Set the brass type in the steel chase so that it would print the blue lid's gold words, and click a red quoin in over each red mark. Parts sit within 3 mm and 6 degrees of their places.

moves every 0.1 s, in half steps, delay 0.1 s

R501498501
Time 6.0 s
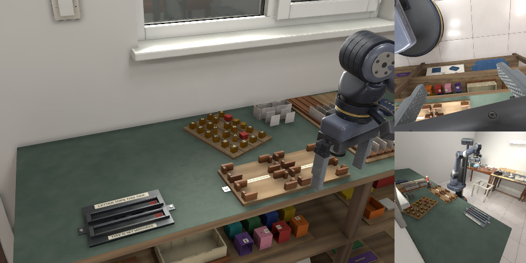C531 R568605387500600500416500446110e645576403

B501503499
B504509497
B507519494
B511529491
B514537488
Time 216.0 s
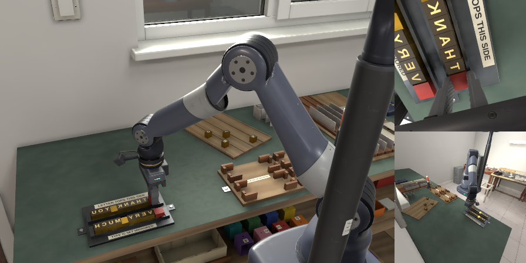C531 R471677452500600500463500593023e527563426

R503524499
R503514499
R503504499
R503498499
R503496499
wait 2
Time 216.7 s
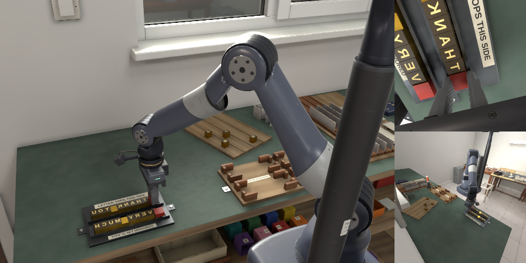C531 R471677452500600500463500593023e528563425

R501496498500500500510
R501496498500500500508
R503496499
hold
R502492501
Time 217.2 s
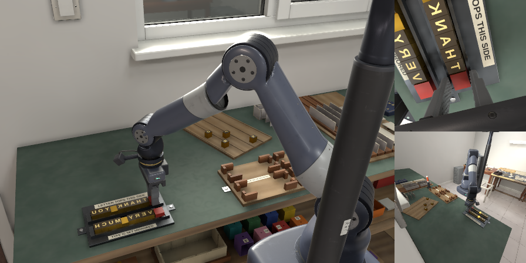C531 R471677452500600500463500593031e528563425

R502478501
R503452499500500500529
R506420499
R516402501500502500500
R532396502500504500500
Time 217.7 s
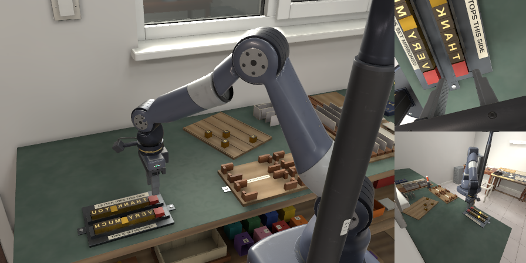C531 R471664452500600500463500593044e533558423

R546420503500506500500
R551462502500506500500
R542490501500506500500
R521500501
hold
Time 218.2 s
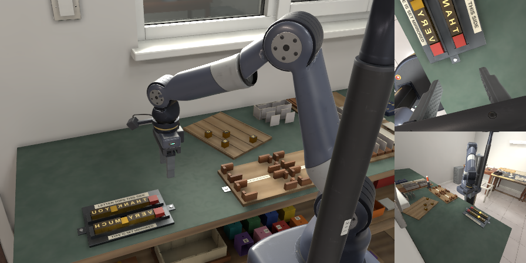C531 R482651453500600500468500595060e546550419

hold
hold
hold
hold
hold
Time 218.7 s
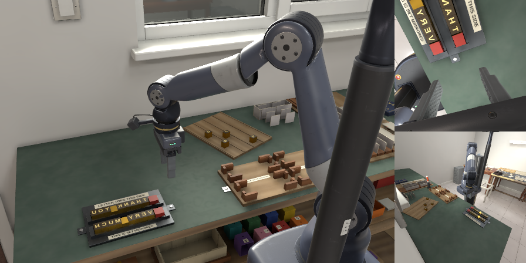C531 R482651453500600500468500595060e546550419

hold
hold
hold
hold
hold
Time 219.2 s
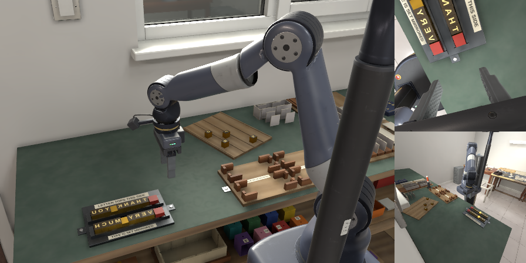C531 R482651453500600500468500595060e546550419

done
